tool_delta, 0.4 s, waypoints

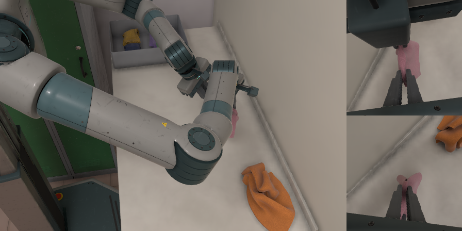R 190 842 812, 21 92 34, -55 40 -74, 11. L 124 842 862, 45 88 15, -54 40 -74, 11. Base. Camera 1029, -1 73 68, 100 1 0

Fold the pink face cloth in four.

R500501500517515529495 L502481509507516532495 B500500500
